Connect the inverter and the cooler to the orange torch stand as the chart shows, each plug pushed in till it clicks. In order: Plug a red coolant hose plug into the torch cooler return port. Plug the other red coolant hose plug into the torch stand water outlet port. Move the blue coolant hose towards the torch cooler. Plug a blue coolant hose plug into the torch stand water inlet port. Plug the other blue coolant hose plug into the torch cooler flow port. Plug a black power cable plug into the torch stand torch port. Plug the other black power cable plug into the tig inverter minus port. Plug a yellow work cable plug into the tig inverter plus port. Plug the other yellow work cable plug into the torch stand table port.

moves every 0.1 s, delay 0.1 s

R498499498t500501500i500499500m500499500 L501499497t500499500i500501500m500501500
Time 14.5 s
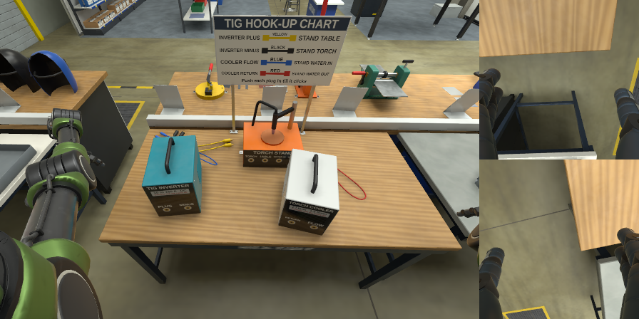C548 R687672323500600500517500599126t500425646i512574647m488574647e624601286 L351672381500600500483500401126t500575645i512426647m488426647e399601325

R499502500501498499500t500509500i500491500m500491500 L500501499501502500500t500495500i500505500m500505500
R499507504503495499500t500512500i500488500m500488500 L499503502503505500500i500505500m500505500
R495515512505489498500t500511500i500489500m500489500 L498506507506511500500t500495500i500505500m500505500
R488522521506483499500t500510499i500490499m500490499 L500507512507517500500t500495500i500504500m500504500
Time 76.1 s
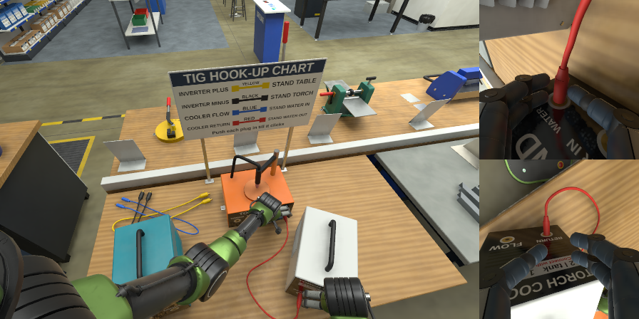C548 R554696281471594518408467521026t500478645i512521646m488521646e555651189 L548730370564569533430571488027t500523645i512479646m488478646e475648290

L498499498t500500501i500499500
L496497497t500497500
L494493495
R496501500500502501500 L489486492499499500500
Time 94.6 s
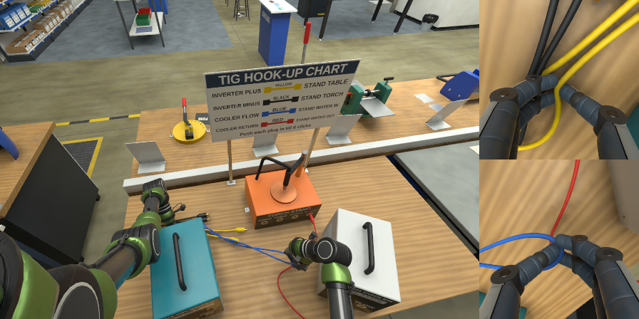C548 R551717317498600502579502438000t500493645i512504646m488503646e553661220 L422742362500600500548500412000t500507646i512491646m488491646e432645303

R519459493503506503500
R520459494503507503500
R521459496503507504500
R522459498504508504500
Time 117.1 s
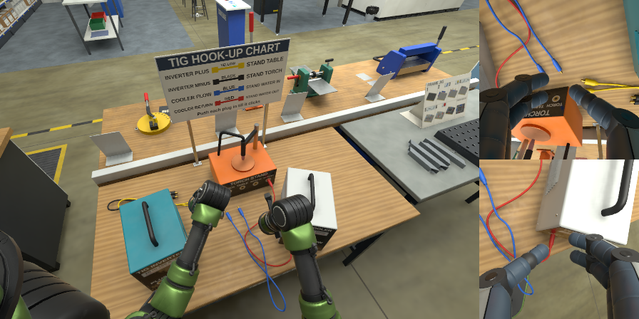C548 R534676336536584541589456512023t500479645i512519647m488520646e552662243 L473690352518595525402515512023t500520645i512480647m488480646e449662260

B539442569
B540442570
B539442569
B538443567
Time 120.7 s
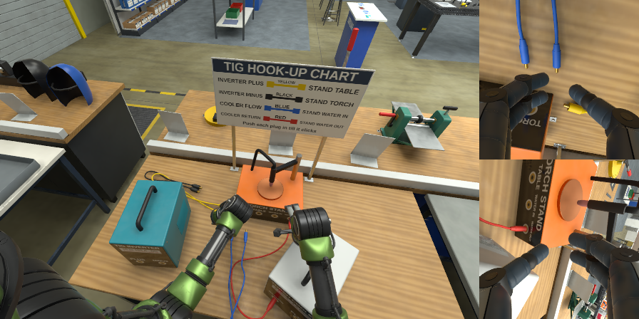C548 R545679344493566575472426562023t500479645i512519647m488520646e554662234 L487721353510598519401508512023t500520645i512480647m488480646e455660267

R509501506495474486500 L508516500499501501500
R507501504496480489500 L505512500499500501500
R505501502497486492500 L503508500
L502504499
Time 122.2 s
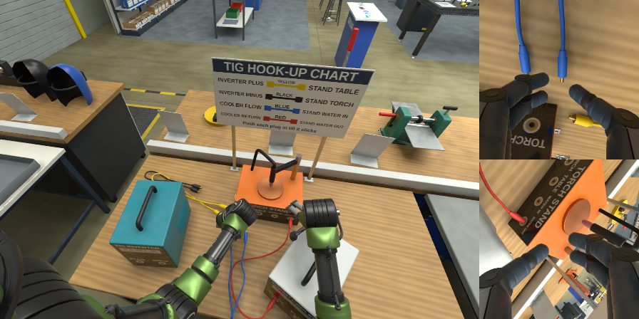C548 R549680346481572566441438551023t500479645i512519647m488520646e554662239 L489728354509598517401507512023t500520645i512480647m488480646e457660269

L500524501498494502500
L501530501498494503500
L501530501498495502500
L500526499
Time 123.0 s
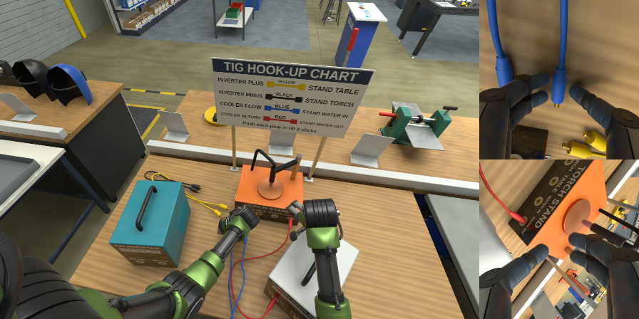C548 R548680346481572566441438551023t500479645i512519647m488520646e554662239 L489742354504599514400504505023t500520645i512480647m488480646e461657276

hold
Lt500495500i500506499m500504500
Li500506500
Lt500495500m500504500
L499500499t500495500i500505500m500504500
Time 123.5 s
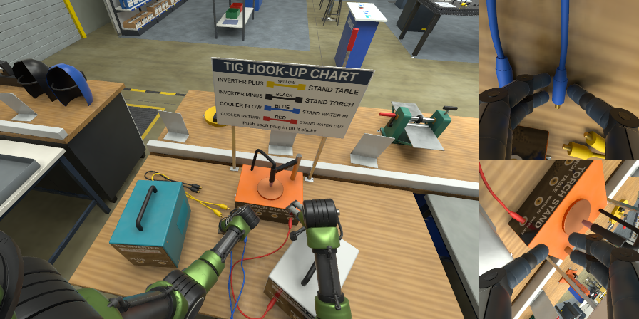C548 R548680346481572566441438551023t500479645i512519647m488520646e554662239 L489742354504599514400504505016t500516645i512484647m488483646e461657276

Lt500495500i500505500m500504500
Lt500500499i500501500m500504500
Lt500498499i500502499m500501500
Lt500486493i500512495m500510496
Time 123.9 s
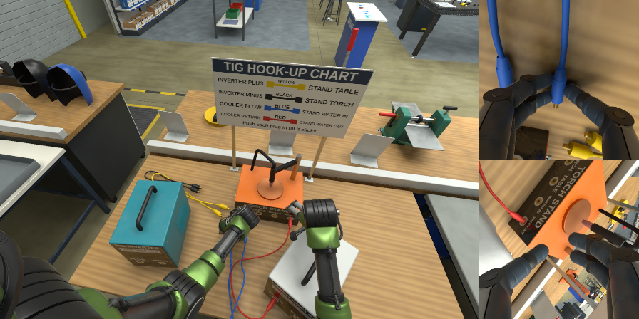C548 R548680346481572566441438551023t500479645i512519647m488520646e554662239 L489742354504599514400504505012t500515646i512485647m488486647e461657276

Lt500473486i500522490m500519491
Lt500466478i500529485m500526486
Lt500468480
Lt500470481
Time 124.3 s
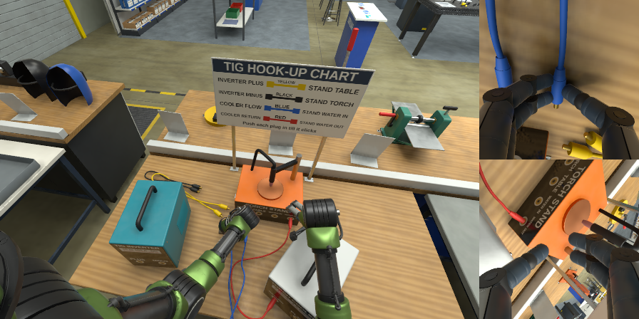C548 R548680346481572566441438551023t500479645i512519647m488520646e554662239 L489742354504599514400504505008t500511644i512486646m488487646e461657276

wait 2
L499496499
R498500499500499500500 L499491499
R493503502499497499500 L497482498
R486507505497494497500 L494474496502502499500
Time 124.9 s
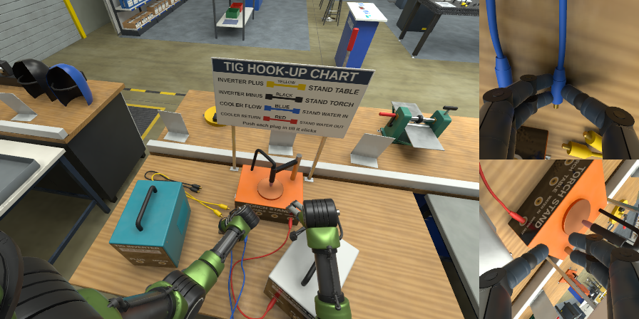C548 R548680346480572566440438551023t500479645i512519647m488520646e554662239 L489741354504599514400503505007t500511644i512486646m488487646e461658275

R475516511493489495500 L488467493504504497500
R465526514490484493500 L481463490506506496500
R456537516486480491500 L476460486508508495500
R452545514484478489500 L473460482510509495500
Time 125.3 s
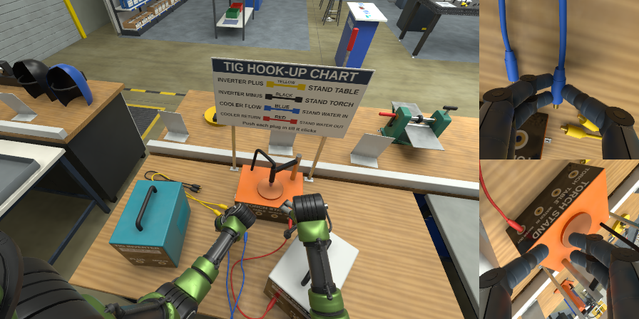C548 R541685349477578559432444548023t500479645i512519647m488520646e553661244 L486732352507598518401506508007t500511644i512486646m488487646e456660268

R451551510482478488500 L471460479512509494500
R452554506481478488500 L471460477513509494500
R453556502482478488500 L472463475514508494500
R454555499482478488500 L474467474515508494500
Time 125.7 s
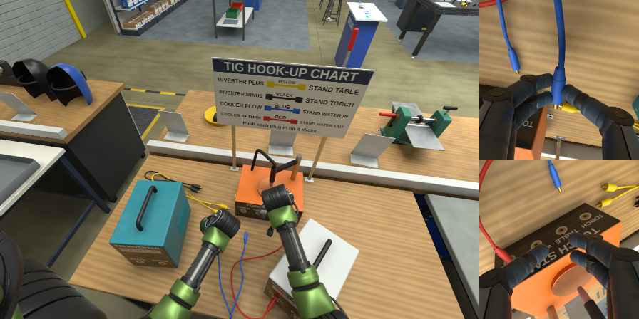C548 R525703353476591535415463537023t500479645i512519647m488520646e547658258 L477718346516594529403511520007t500511644i512486646m488487646e445662250

R457551496484480489500 L476474475514507495500
R463544496486482491500 L480480477512506496500t500471483i500529485m500526486
R472533495490486493500 L485487482509504497500
R482522496493490496500 L491493487506502498500
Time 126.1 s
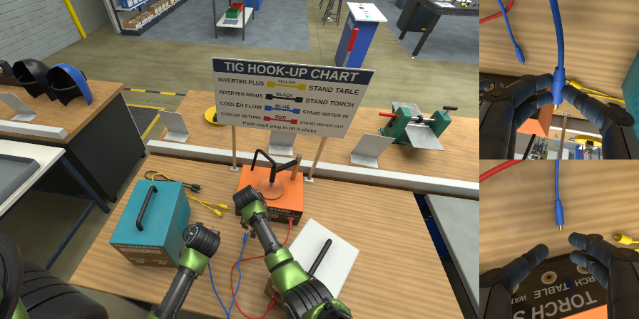C548 R509723353484598509403483518023t500479645i512519647m488520646e535650274 L468707338526587542406513531007t500511644i512486646m488487646e436659228

R491512497497495498500
hold
L501499498
hold
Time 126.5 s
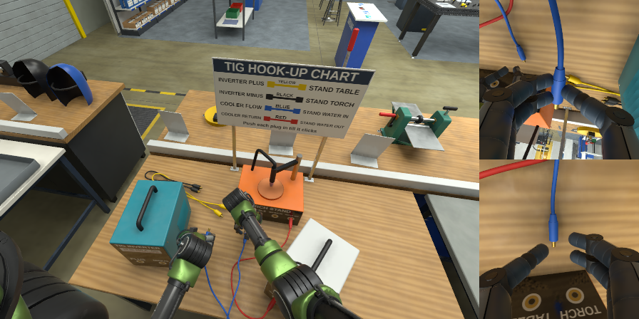C548 R505727352487599503402486512023t500479645i512519647m488520646e533648277 L466706336527585545406513532007t500511644i512486646m488487646e435658224

hold
hold
hold
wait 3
R501503498501501498500
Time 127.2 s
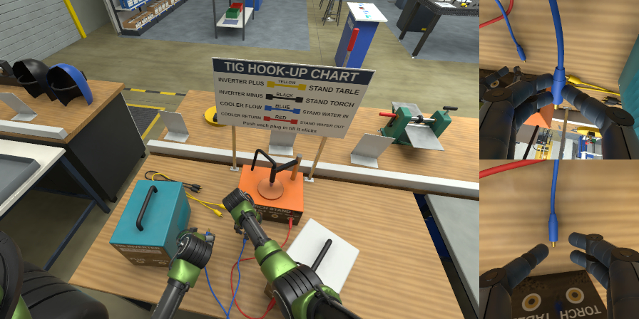C548 R505727352487599504402486513023t500479645i512519647m488520646e533648277 L466706336527585545406513532007t500511644i512486646m488487646e435658224

R501508498502502497500
R500517497503505494500
R499524497504506493500 L501500498
R499527496504506492500
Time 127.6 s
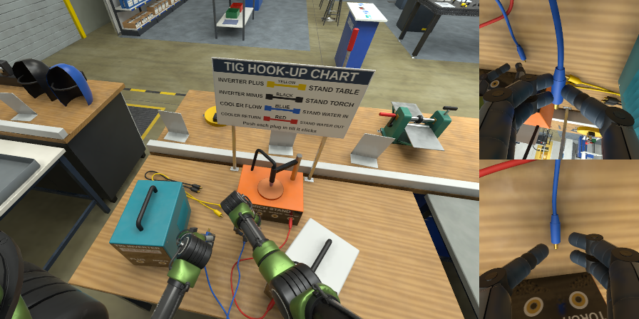C548 R505732352493599507402491517023t500479645i512519647m488520646e530646278 L466706336527585545406513532007t500511644i512486646m488487646e435658224

R499526497504505494500 L501500499500501500500
R501522498 L501499499
R501517498501502498500
R501512498
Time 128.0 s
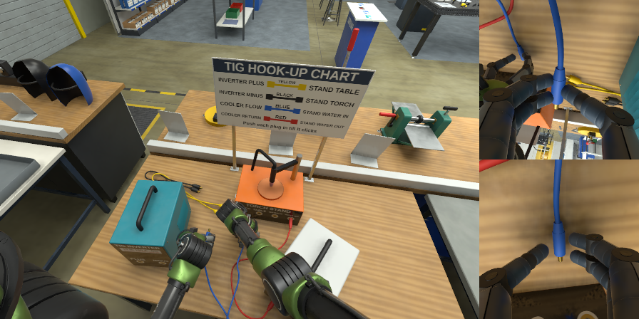C548 R506741351499599510402496521023t500479645i512519647m488520646e526642283 L467706336528585545406513533007t500511644i512486646m488487646e435658224

R501507498
hold
R500501498
Lt500472484i500530484m500527485
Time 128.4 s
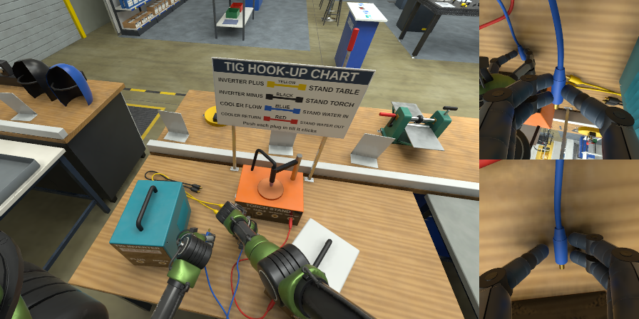C548 R506742351499599510402497521023t500479645i512519647m488520646e525639286 L467706336528585545406513533007t500511644i512486646m488487646e435658224

Rt500505500i500495500m500496500
R501500499
Rt500505500i500495500m500495500
Rt500505500i500495500m500495500
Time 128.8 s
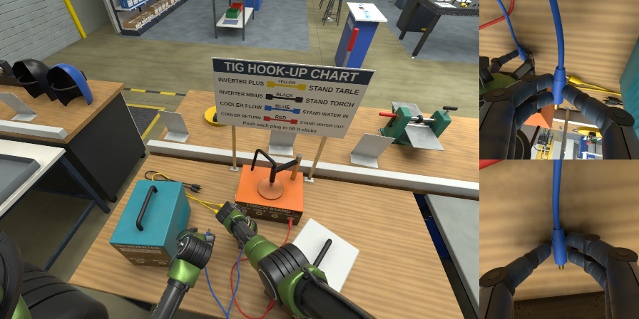C548 R505743351499599510402497521015t500483645i512515647m488516646e524639286 L467706336528585545406513533007t500511644i512486646m488487645e435658224

Rt500505500i500495500m500495500
Rt500501500i500499500m500495500
Rt500507497i500495498m500496498
Rt500520490i500484493m500486494
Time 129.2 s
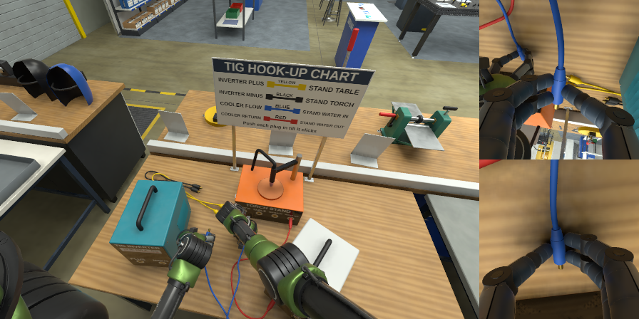C548 R505742351499599510402497521012t500484646i512514647m488513647e524639286 L467706336528585545406513533007t500511644i512486646m488487645e435658225

Rt500531481i500475487m500477488
Rt500533479i500472485m500474486
hold
Rt500530482m500473486
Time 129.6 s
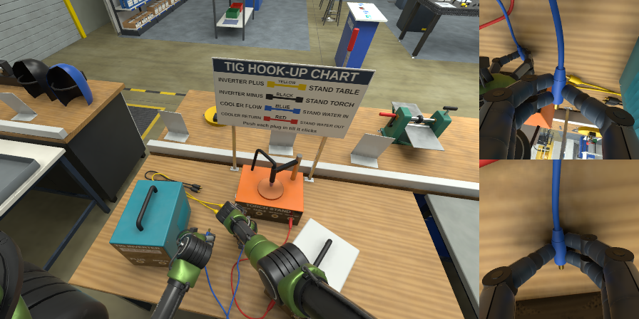C548 R505743351499599510402497521008t500488643i512513646m488513646e524639286 L467706336528585545406513533007t500511644i512486646m488487645e435658224

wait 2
R501496498
R501491498
R500482497500501502500 L501499499
R500475495500502505500 L502498499
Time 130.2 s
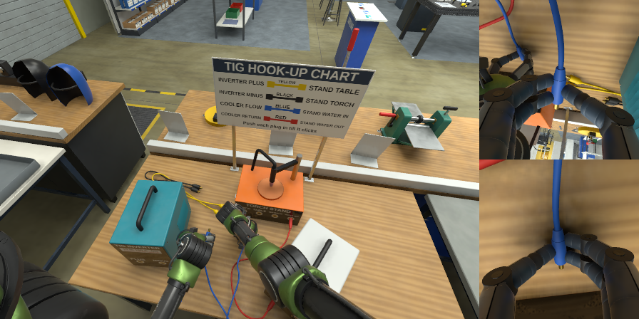C548 R505742351499599510402497521008t500488644i512513646m488513646e525640285 L467706335528585545406513533007t500511644i512486646m488487645e435658224

R500468490501503510500 L503498500499500499500
R499465484501505514500 L505497502498500499500
R498461476502506519500 L506497503497500498500
R497458470503507522500 L508497503496500499500
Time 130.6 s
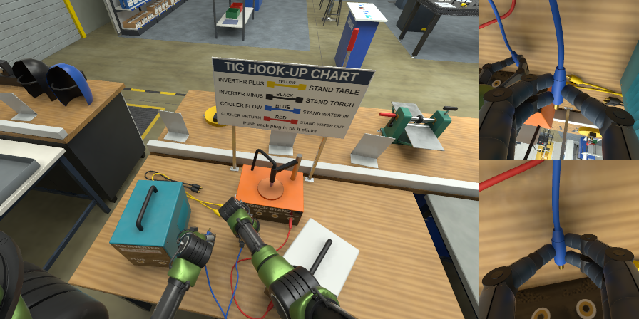C548 R505732348490599511404488525008t500488644i512513646m488513646e533650274 L467706336529585544407514533007t500511644i512486646m488487645e436658225

R495455462505508523500 L508497504496500498500
R492453455507508523500 L509497504496500498500
R489454448508508521500 L510497503496500498500
R488455443508508519500 L511497503496500499500
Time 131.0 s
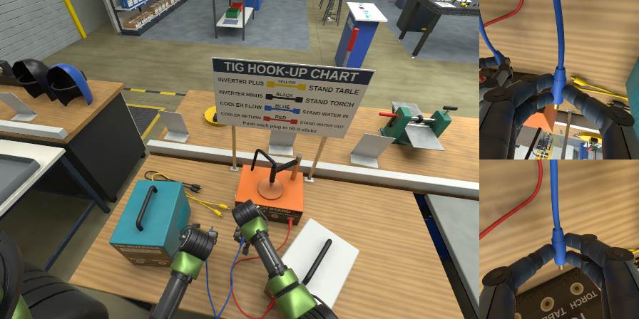C548 R501715335464591520414459532008t500488644i512513646m488513646e546660249 L470705338531586540407518532007t500511644i512486646m488487645e438659230

R488460438507508516500 L513498502496501499500
R491466436506508513500t500529483i500471484m500473485 L514499503495500500500
R500476434503509510500 L516500502495500500500
R510485434500509507500 L518501501496500500500
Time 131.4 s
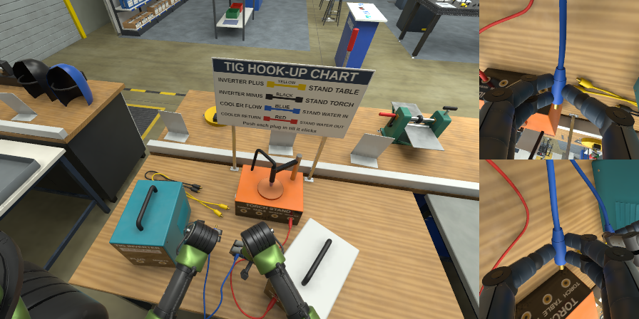C548 R497702315451581532426442535008t500488644i512513646m488513646e558662229 L474705339532588535407521531007t500511644i512486646m488487645e439661236

R523496435496508505500 L519502500496500500500
R533505438494507503500 L520501500496500500500
R542514442492507501500 L520501500496500501500
R546520446492507499500 L520502499496500501500
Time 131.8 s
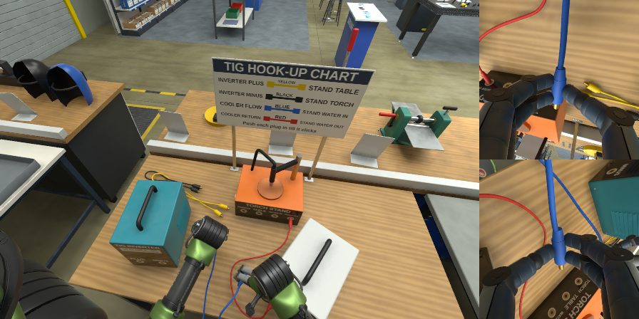C548 R505701293450580534433440544008t500488644i512513646m488513646e570658209 L481706340531590531407522530007t500511644i512486646m488487645e441661242

R548525449493508497500 L521502499496500501500
R547530451495507495500 L522503500496500501500
R544537454498507493500 L524503500495500501500
R541543458502507491500 L526504500495500501500
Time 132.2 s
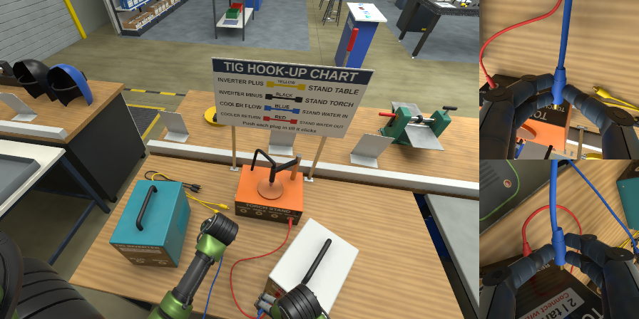C548 R522710276456584532436446555008t500488644i512513646m488513646e578649191 L488707340530592527407522529007t500511644i512486646m488487645e443662248

R536546464505507491500 L526504501495500501500t500472485i500530483
R531545470507505491500 L525504501495500501500
R522536478507504493500 L520503501
R515526486505502495500 L514502501497499500500
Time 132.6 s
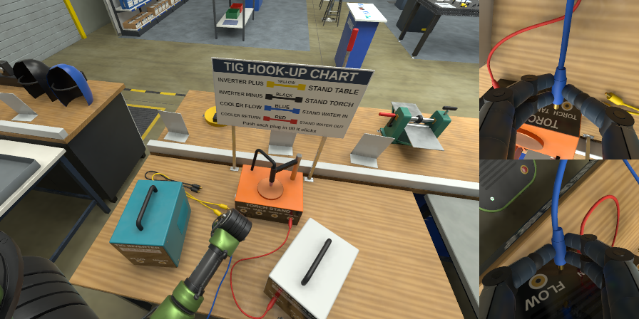C548 R534725264468586539435450557008t500488644i512513646m488513646e591642187 L497708340529593522406522527007t500512645i512487646m488488645e448662254

R507514493503501497500
Rt500528484m500473485 L502500500t500470483i500528484m500525486
hold
hold
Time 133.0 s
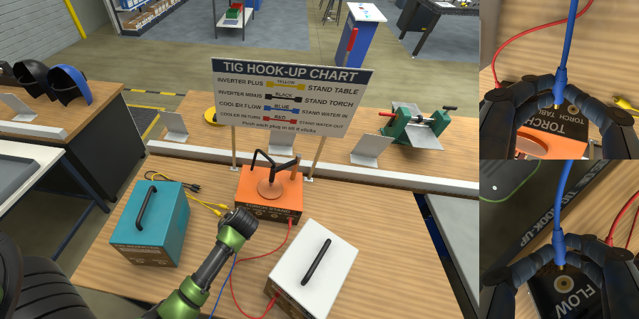C548 R537730262471586543434450556008t500488644i512513646m488513646e595641189 L499709340528594520406523526007t500513645i512488646m488488645e448662256

hold
hold
hold
hold
L498500500
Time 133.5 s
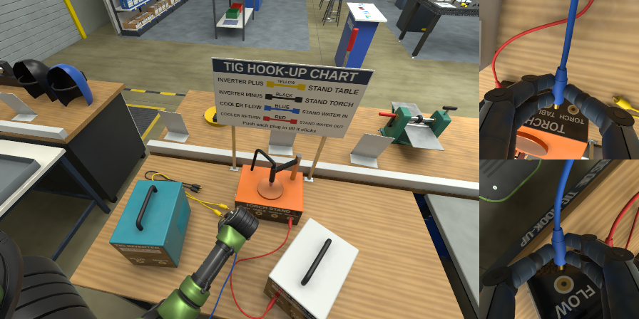C548 R537730262472586543434450556008t500488644i512513646m488513646e595641189 L500709340528594520406523526007t500513645i512488646m488488645e449662256

hold
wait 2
R499500500
hold
R500500501
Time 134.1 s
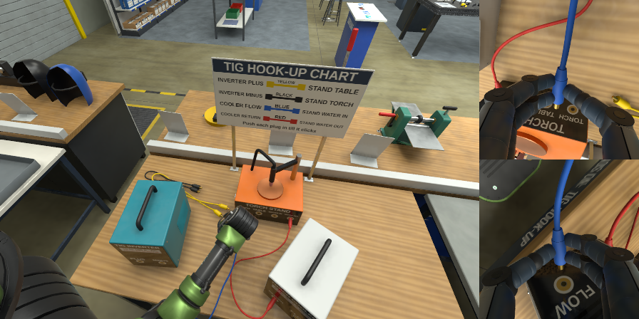C548 R537730262472586543434450556008t500488644i512513646m488513646e595641189 L499709340528594520406523526007t500513645i512488646m488488645e449662256

R502499503
R506499507
R509499512501500500500t500528485i500470483m500472484
R511499514
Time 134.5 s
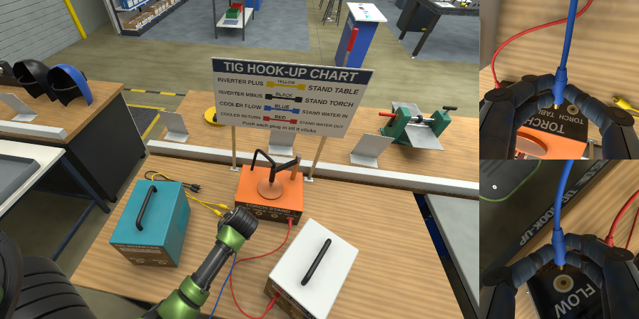C548 R537730263471586543434450556008t500488644i512513646m488513646e592641187 L499709340528594520406523526007t500513645i512488646m488488645e449662256

R510499513
R509499511
R508499509 L500499500
R506500507
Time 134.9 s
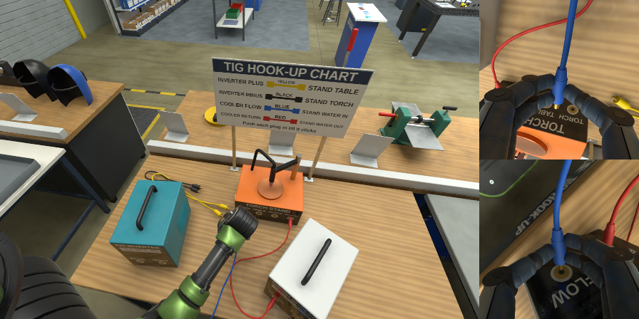C548 R542730268471585543434450555008t500487644i512513646m488512646e576642179 L499709340528594520406523526007t500513645i512488646m488488645e449662256

R504500504
R502500503
hold
hold
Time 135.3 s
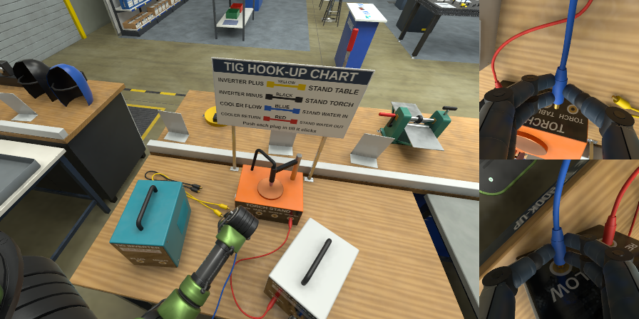C548 R543730269471585543434450555008t500487644i512513646m488512646e573643179 L500709340529594520406523526007t500513645i512488646m488488645e449662256

hold
hold
R503500503
R504500504
R505500506
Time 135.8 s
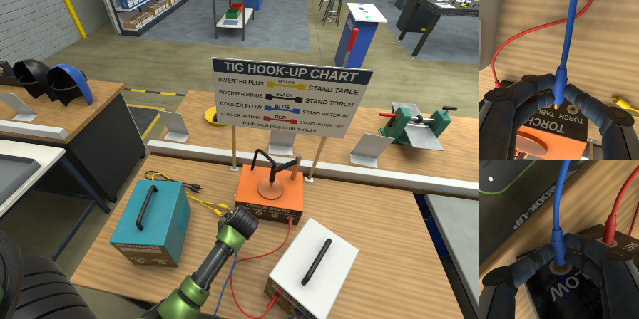C548 R544730270471585543434450555008t500487644i512513646m488512646e572643179 L500709340528594520406523526007t500513645i512488646m488488645e449662256

R505500506
R506500507
R506500508 Lt500469482i500527485m500524487
R507500510
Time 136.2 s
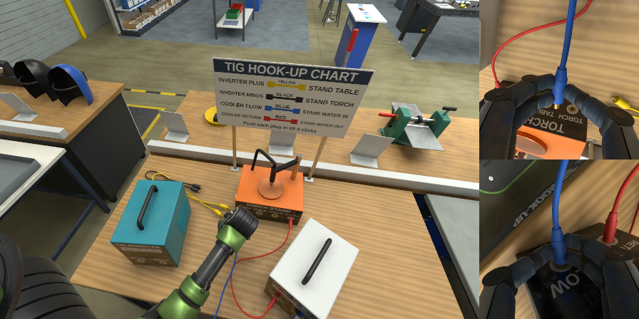C548 R545730271471586543433450555008t500487644i512513646m488512646e568644179 L500709341529594520406523526007t500513645i512488646m488488645e450662257

R508500511t500531480i500473486m500475487
R509500511
R501500501500500500500
hold
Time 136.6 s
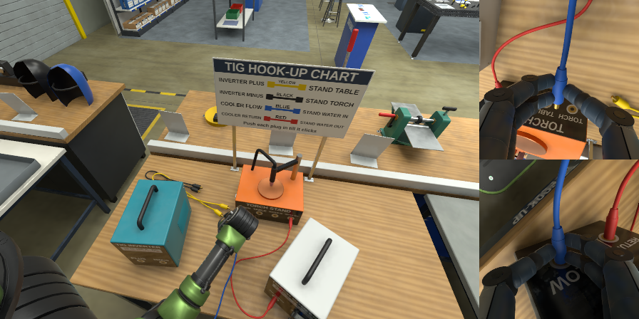C548 R546730272471586543433450555007t500488643i512513647m488512646e566644179 L500709341529594520406523526007t500512645i512488646m488488645e450662257

hold
R501501502500501500500
hold
hold
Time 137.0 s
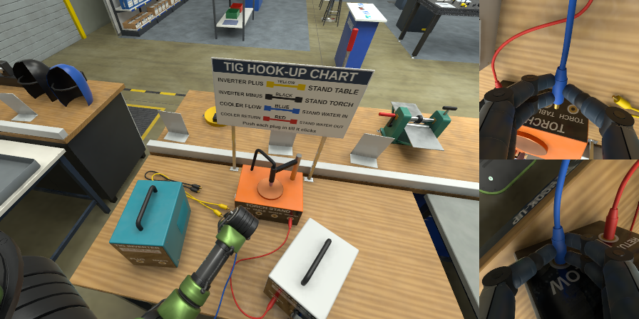C548 R545730271471586543434450555007t500489643i512514647m488513646e567644178 L500709340528594520406523526007t500512645i512488646m488488645e449662256

R501500502
hold
hold
R499500501
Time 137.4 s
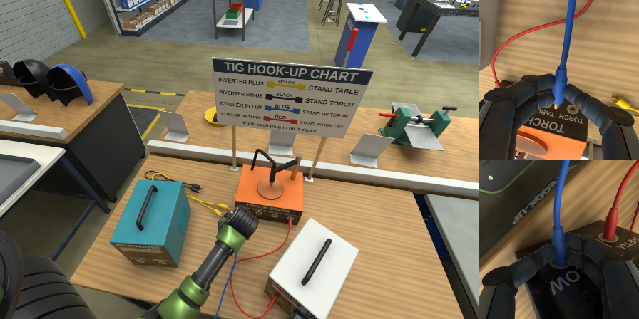C548 R545730271471586543434450555007t500489643i512514647m488513646e567644178 L500709340529594520406523526007t500512645i512488646m488488645e449662256

R498500499t500526486i500476488m500478490
R497500498t500511495i500489496m500490496
Rt500499500i500501500m500501500
Rt500498500i500502500m500502500
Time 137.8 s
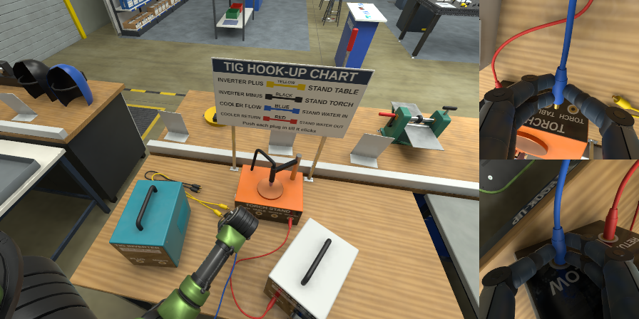C548 R544730271471585543434450555009t500488643i512514647m488513646e568643178 L499709340528594520406523526007t500512645i512488646m488488645e449662256

Rt500498500i500503500m500503500
R498500499500500499500t500497500i500503500m500504500
R499500499t500494500i500506499m500506500
Rt500491501
